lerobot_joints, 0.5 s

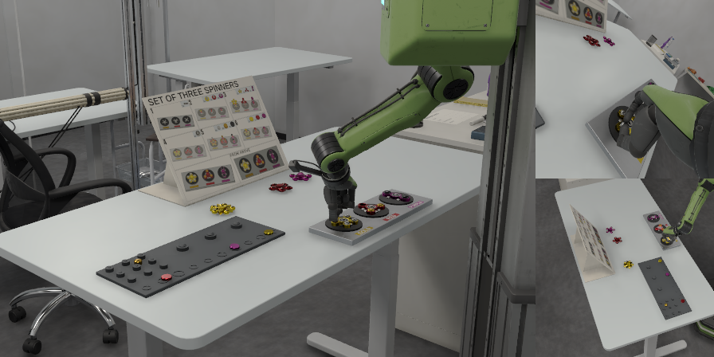R joints -31 36 89 -76 122, 153 -491 33, -4 0 -100, -32 -95 1, 1, tips 17 35 106, 18 57 109, 6 45 63, -10 42 56. Torso joints 907. Camera 283 1114 668, 2 -95 -32, -100 -2 0
{"j1.pos": -31.1, "j2.pos": 35.5, "j3.pos": 88.9, "j4.pos": -76.3, "j5.pos": 121.7, "grip.pos": 1, "thumb_x.pos": 17.4, "thumb_y.pos": 34.9, "thumb_z.pos": 106.4, "index_x.pos": 18.3, "index_y.pos": 57.4, "index_z.pos": 108.5, "middle_x.pos": 6.4, "middle_y.pos": 44.6, "middle_z.pos": 62.9, "ring_x.pos": -9.8, "ring_y.pos": 42.4, "ring_z.pos": 56.3, "t1.pos": 907.0}

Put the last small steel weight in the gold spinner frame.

{"j1.pos": -30.3, "j2.pos": 34.9, "j3.pos": 87.3, "j4.pos": -75.7, "j5.pos": 121.5, "grip.pos": 0, "thumb_x.pos": 18.6, "thumb_y.pos": 44.4, "thumb_z.pos": 101.2, "index_x.pos": 20.5, "index_y.pos": 48.3, "index_z.pos": 102.9, "middle_x.pos": 6.5, "middle_y.pos": 44.6, "middle_z.pos": 62.9, "ring_x.pos": -9.7, "ring_y.pos": 41.6, "ring_z.pos": 56.8, "t1.pos": 907.0}
